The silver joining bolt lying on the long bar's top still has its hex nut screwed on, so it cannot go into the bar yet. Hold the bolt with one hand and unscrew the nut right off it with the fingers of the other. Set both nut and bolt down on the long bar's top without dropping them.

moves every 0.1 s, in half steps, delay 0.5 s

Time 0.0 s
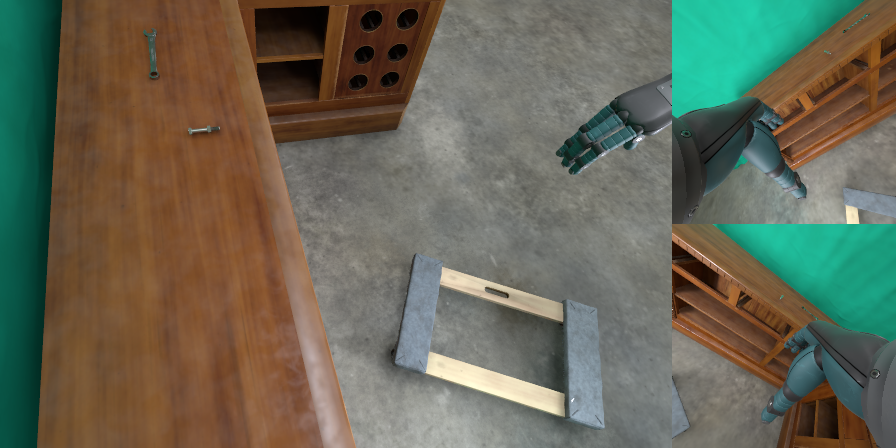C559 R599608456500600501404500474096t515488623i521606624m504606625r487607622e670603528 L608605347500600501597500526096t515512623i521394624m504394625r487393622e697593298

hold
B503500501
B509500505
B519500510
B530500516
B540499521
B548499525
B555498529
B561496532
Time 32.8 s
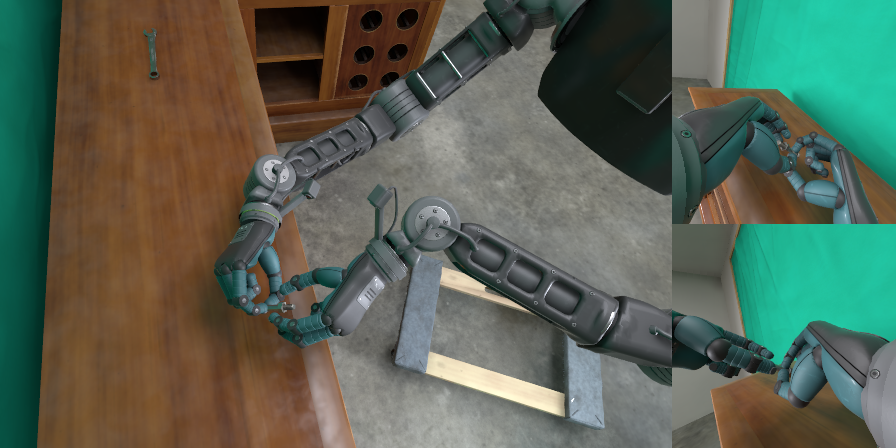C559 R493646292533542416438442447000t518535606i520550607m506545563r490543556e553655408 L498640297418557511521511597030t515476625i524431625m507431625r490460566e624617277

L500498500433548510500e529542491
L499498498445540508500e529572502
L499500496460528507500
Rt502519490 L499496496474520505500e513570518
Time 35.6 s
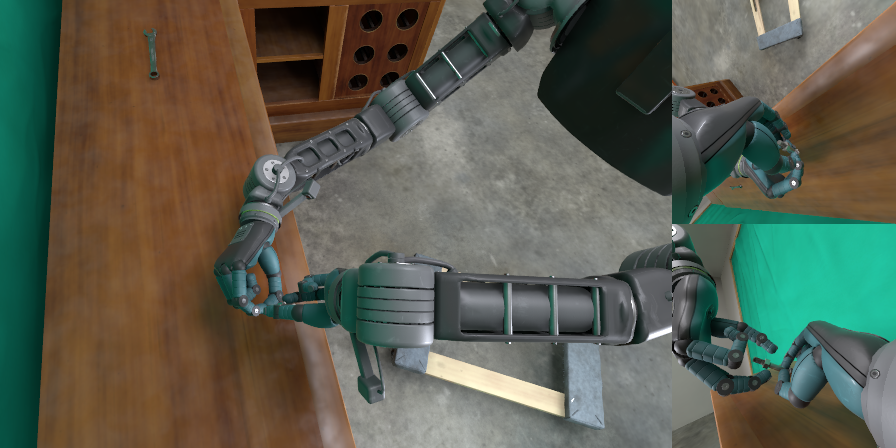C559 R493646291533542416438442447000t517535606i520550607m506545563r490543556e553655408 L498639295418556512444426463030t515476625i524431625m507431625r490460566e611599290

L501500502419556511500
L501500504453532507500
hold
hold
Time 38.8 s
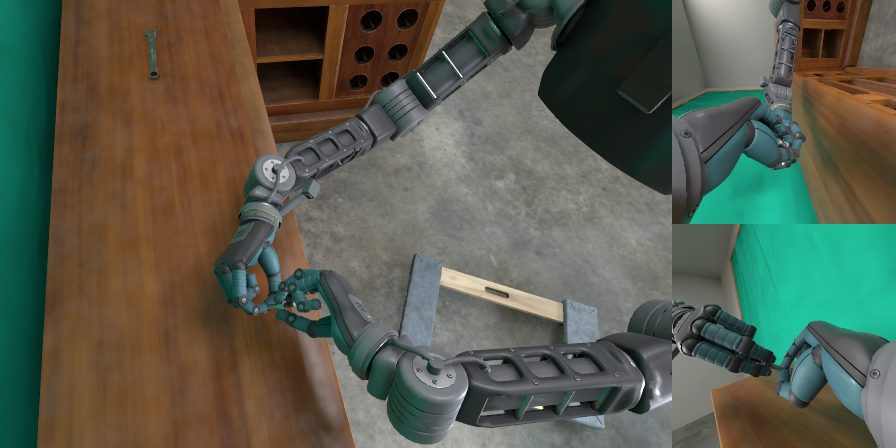C559 R493646292533542416438442447000t517535606i520550607m506545563r490543556e553655408 L499640296419557511502523403005t516462624i524443625m506442625r490457556e622616279

L501496508595434492500t501489496
L500496506595434490500
L500500504596434487500
L500500504596434487500
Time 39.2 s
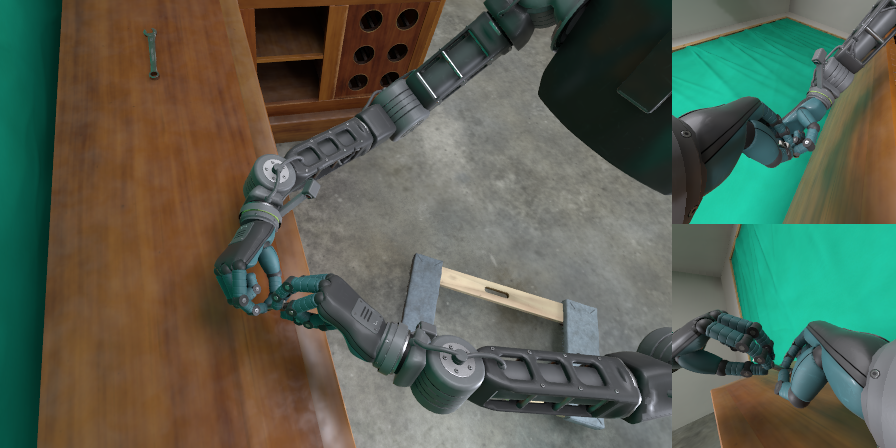C559 R493646292533542416438442447000t518535606i520550607m506545563r490543556e553655408 L499640296419558512545573449005t516462624i524443625m506442625r490457556e636631273

L500500506593434486500e460534552
L500498504593434486500
L499498503593434486500
L499498503595432486500e438506579
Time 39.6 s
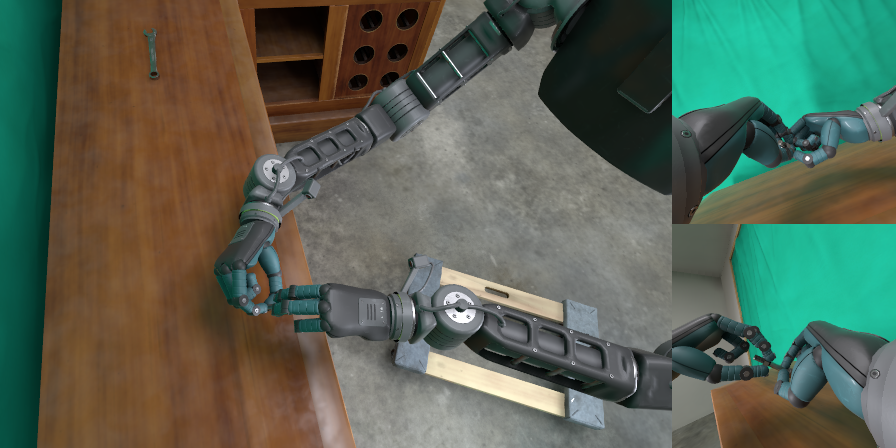C559 R493645291533542416438442447000t518535606i520550607m506545563r490543556e553655408 L498640296418556513556574538005t516462624i524443625m506442625r490457556e639632272

L499498503595432486500e434484574
L498498501595434486500e435452548
L500498500594434484500e442424522
L499496498592434484500e451408506
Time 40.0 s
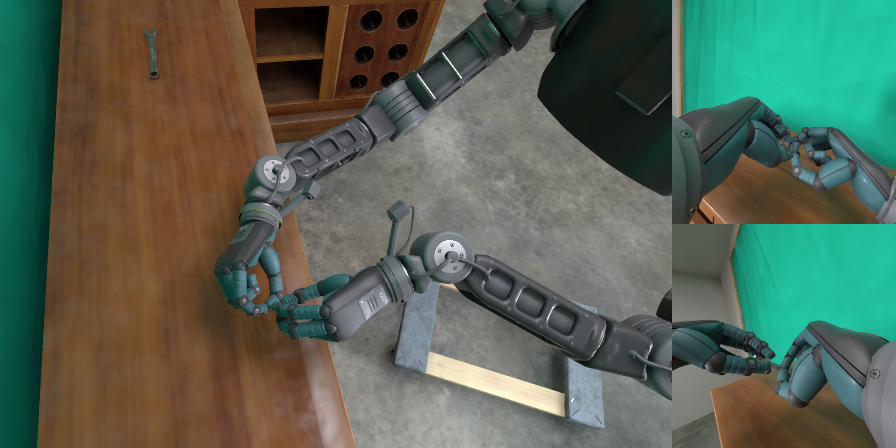C559 R493646291533542416438442447000t518535606i520550607m506545563r490543556e553655408 L498640296418556513535530589004t516462624i524443625m506442625r490457556e633637280

L500496500595434486500e460406500
L500498500591436487500e470412499
L502498499575448489500e479436501
L502496499557462491500e483472517
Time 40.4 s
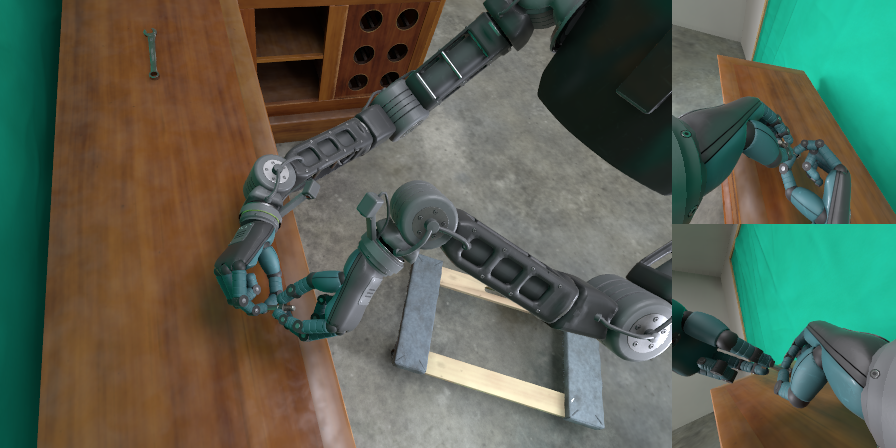C559 R493646292533542416438442447000t518535606i520550607m506545563r490543556e553655408 L498640296418556513490463592004t516462624i524443625m506443625r490457556e621635293

L500498500547470493500e481504541
L500500500543472495500e477516558
L502504499533478496500e480516550
L502502499516488496500
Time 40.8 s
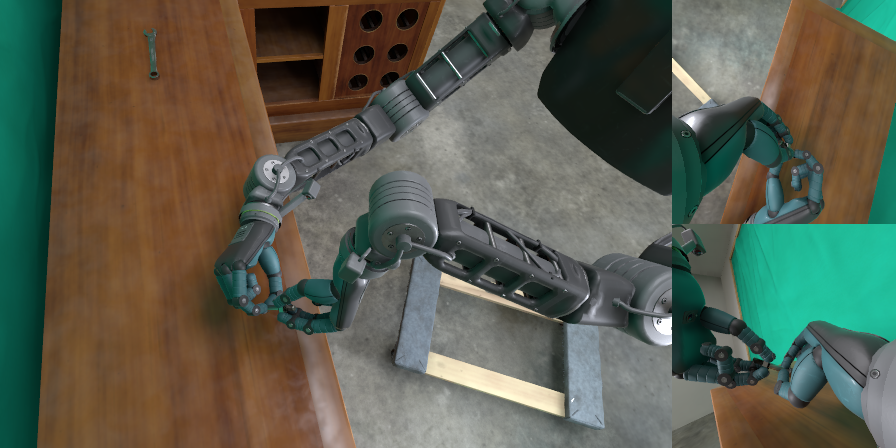C559 R493646292533542416438442447000t518535606i520550607m506545563r490543556e553655408 L498639296418556511452422539004t516462624i524443625m506443625r490457556e612617294

hold
L501498497498500501500t500488496i498506498m500505498
hold
hold
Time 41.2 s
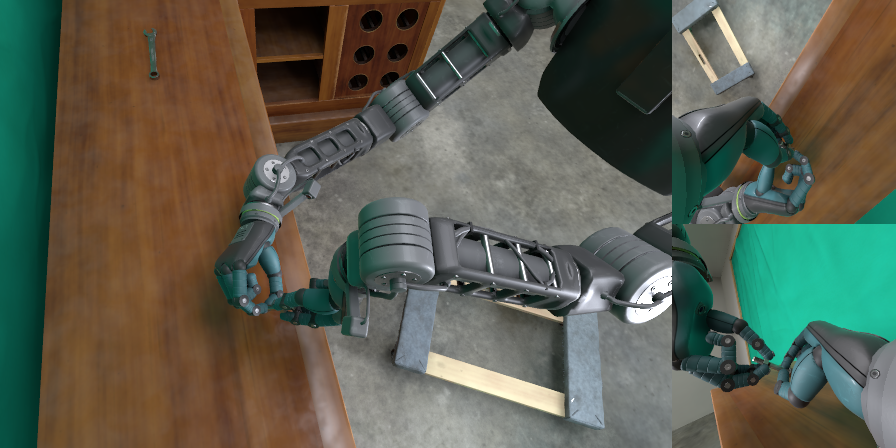C559 R493646292533542416438442447000t518535606i520550607m506545563r490543556e553655408 L498639296418556513443418498005t516462624i524442625m506443625r490457556e608616303

Lt500489496
L500500500498500501500t500495498i499503499m500502499
L500500500496502500500t500501500i500499500m500499500
L500500500496504500500t500502500i500497500m500497500e502496493
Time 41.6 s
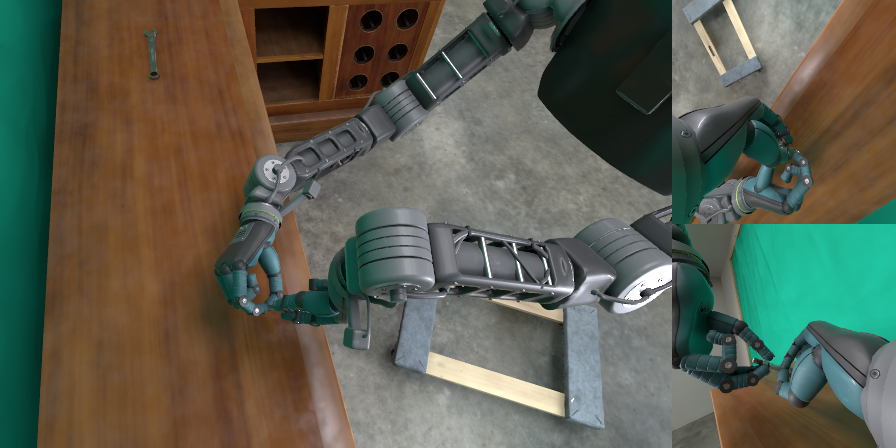C559 R493646292533542416438442447000t518535606i520550607m506545563r490543556e553655408 L498639296418556512443418496005t516462624i524442625m507443625r490457556e607616304

L500498500496504501500t500504500i500495500m500495500e502498489
L500498500496502501500t500511500i500489500m500489500r500501503e505500490
L500500500492504501500t499512500i500491500r500502506e503502492
L500500500475516503500t499508500i500495500r500503507e507502480
L498498501455532506500r500501506e516502464
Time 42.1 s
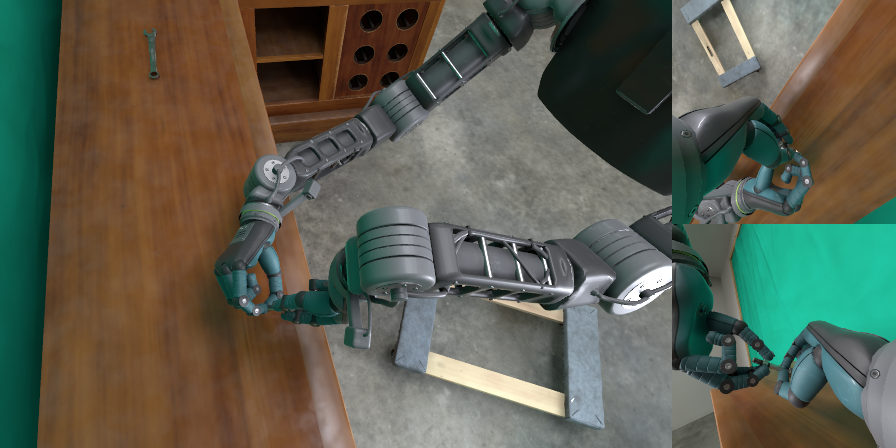C559 R493646292533542416438442447000t518535606i520550607m506545563r490543556e553655408 L498639296418557512443418498008t516464624i524441625m507442625r490457556e607616304

L499496503433548510500r500500504e525502448
L501502502419558511500r500500503
L501504504408564511500
L501504504406566512500r500500501e538518447
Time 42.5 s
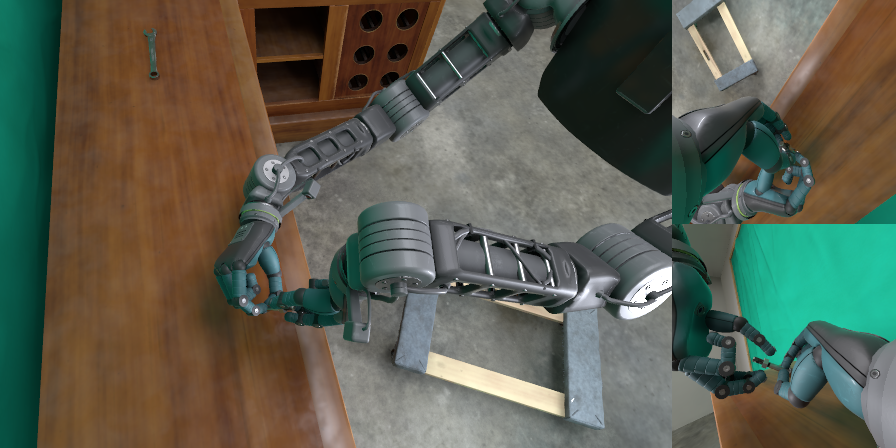C559 R493646292533542416438442447000t518535606i520550607m506545563r490543556e553655408 L498639296418557512443418503029t515475624i524431625m507431625r490459560e608616301

L501500502404566513500
L500500500404566513500
L501500504405566514500e546494440
L501500504407566514500
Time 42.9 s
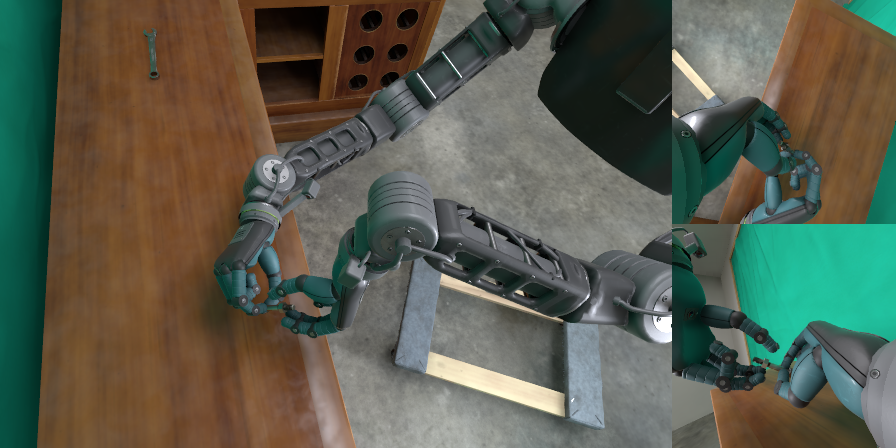C559 R493645291533542416438442447000t518535606i520550607m506545563r490543556e553655408 L498639296418556512457426551030t515476624i524431625m507430625r490460565e613617293

L503502501407566514500
L500500500405566514500e546478451
L500500500405566514500
L500496500407566514500
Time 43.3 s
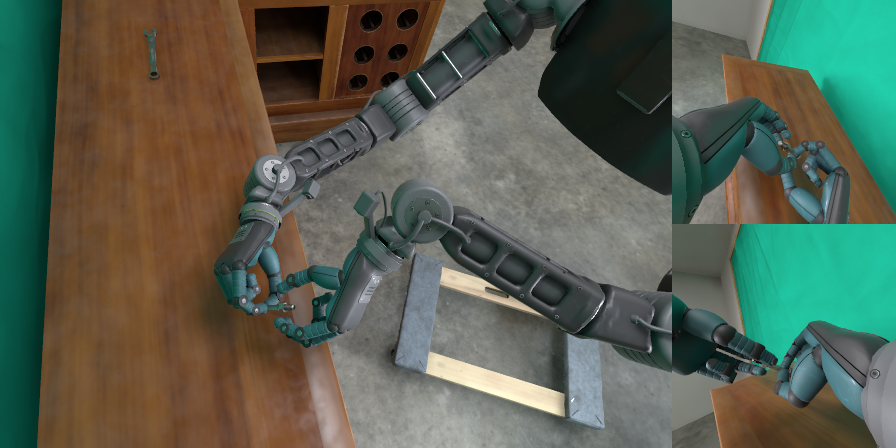C559 R493646291533542416438442447000t518535606i520550607m506545563r490543556e553655408 L498639296419557512504485599030t515476624i524431625m507430625r490460566e623619279

L500498500415560513500
L500498500425552511500e529524487
L500500500435546509500e528560500
L499498498450536508500
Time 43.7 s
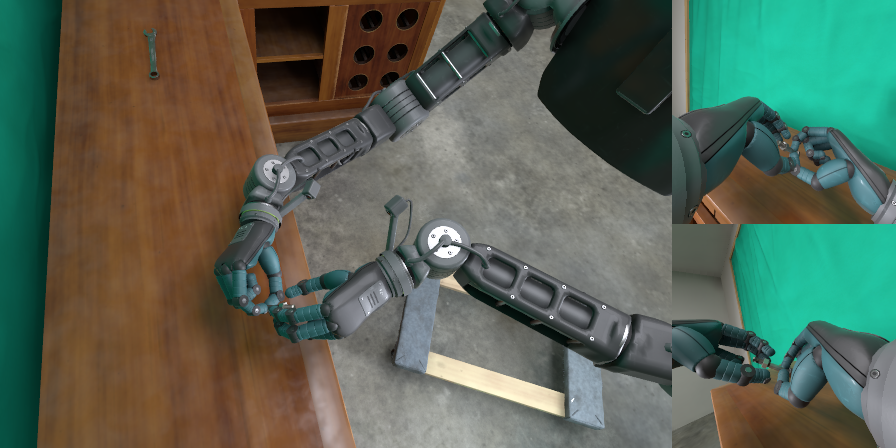C559 R493646292533542416438442447000t518535606i520550607m506545563r490543556e553655408 L499640297418557511545550574030t515476624i524431625m507430625r490460566e632615269

L498498494463526505500e517586528
L496494495472520504500
L500502494472518504500
L502504493472518504500
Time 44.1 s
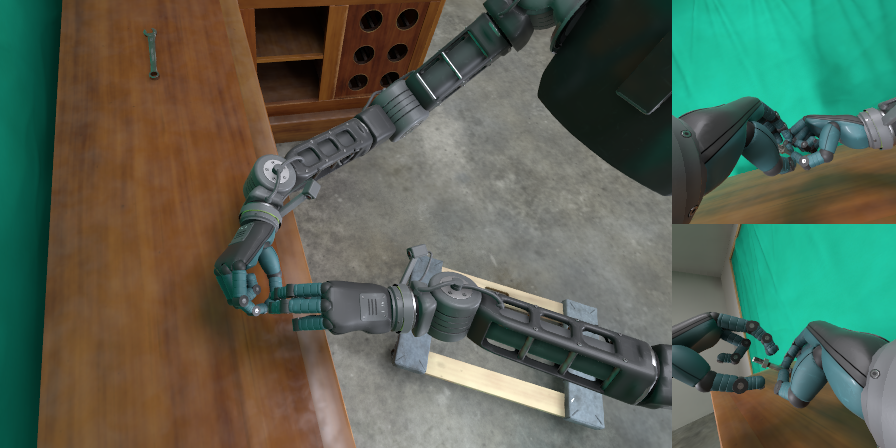C559 R493646291533542416438442447000t518535606i520550607m506545563r490543556e553655408 L499640297418557511558579519030t515476624i524431625m507430625r490460566e636616266

L502502495472518504500
L499496498460528507500
L497498499437544509500
L497500499419556511500
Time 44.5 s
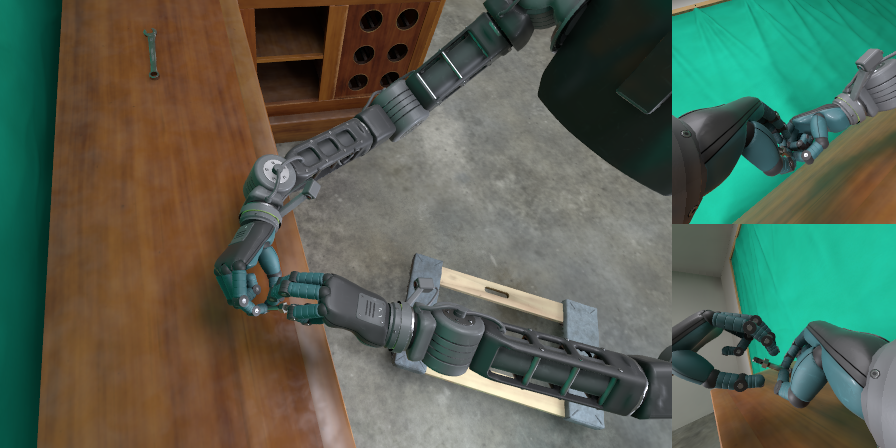C559 R493645291533542416438442447000t518535606i520550607m506545563r490543556e553655408 L499640297419557512555582482030t515476624i524431625m507430625r490460566e640632270

L499496496409564513500
L499496496406566512500
L499496498404566511500
L498500501402566511500
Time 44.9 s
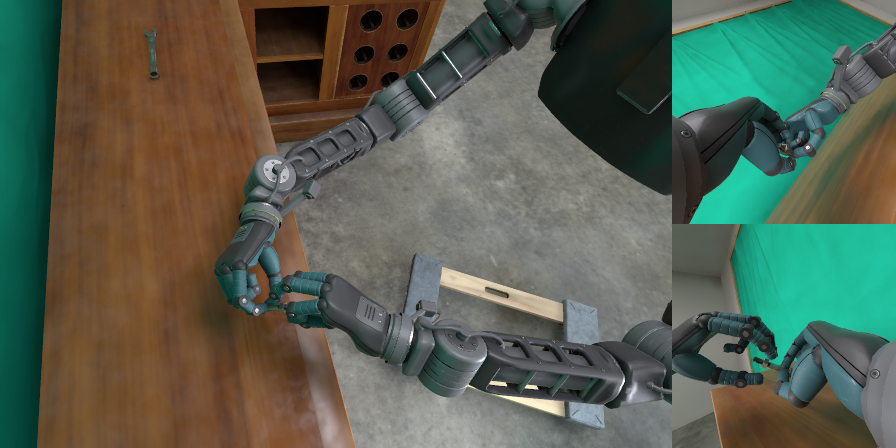C559 R493646292533542416438442447000t518535606i520550607m506545563r490543556e553655408 L499640296418557511547577456030t515476624i524431625m507430625r490460566e638642279

L499498498402566511500
L499498498404566511500
L497498499404564511500
L498498501404564511500e475432529
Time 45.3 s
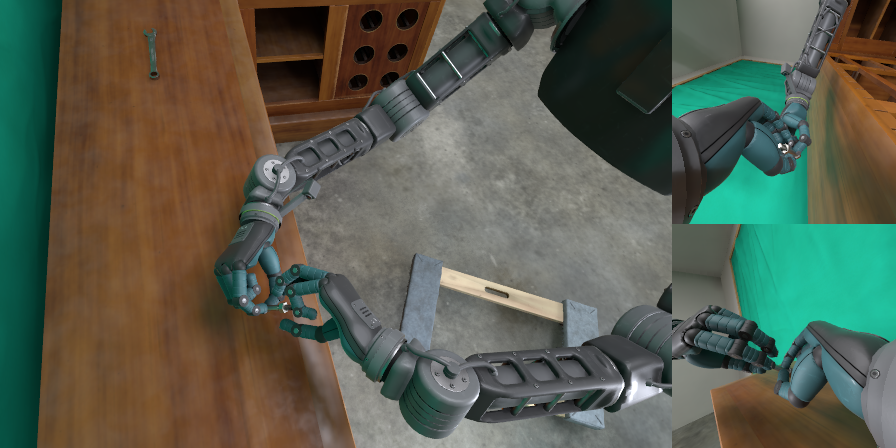C559 R493646291533542415438442447000t518535606i520550607m506545563r490543556e553655408 L499640296418556512511536408030t515476624i524431625m507430625r490460566e626629280

L498498501402566511500
L499498498402566513500
L501500502404566513500
L501502502404564513500
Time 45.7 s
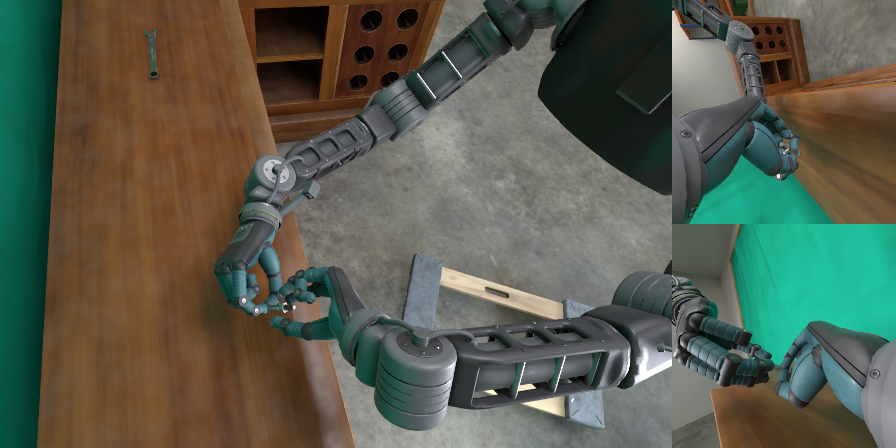C559 R493646291533542415438442447000t518535606i520550607m506545563r490543556e553655408 L499640295418556513461462416030t515476624i524431625m507430625r490460566e613606289

L500500504404564513500e519468476
L501500502404564513500
L501500502404566513500
L501502504419556511500
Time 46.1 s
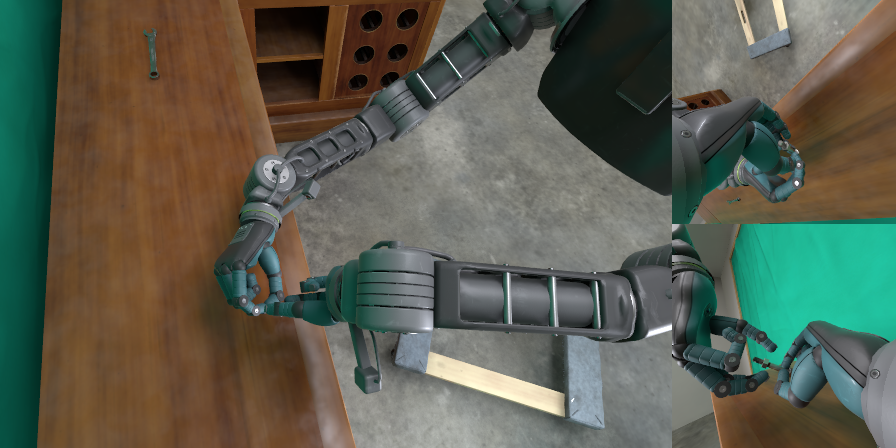C559 R493646291533542416438442447000t518535606i520550607m506545563r490543556e553655408 L498639295418556512443422473030t515476624i524431625m507430625r490460566e611598290

L501502504455532506500
L501500502485510501500
hold
hold
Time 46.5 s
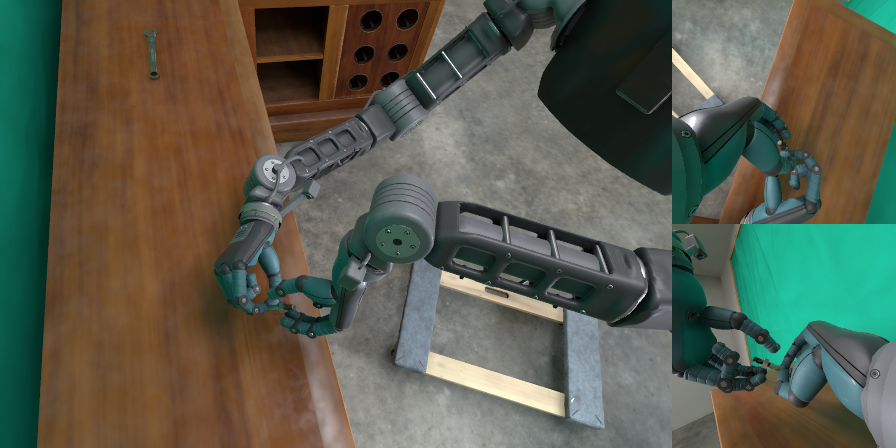C559 R493646292533542416438442447000t518535606i520550607m506545563r490543556e553655408 L498639295418556512457426552030t515476624i524431625m507430625r490460566e615592285

L500500500503498501500t500491500i500508500m500509500
L499500498504498500500t500489500i500510500m500511500
L499500498504498500500t500489500i500510500m500511500
L499500498504496499500t500498500i500501500m500501500
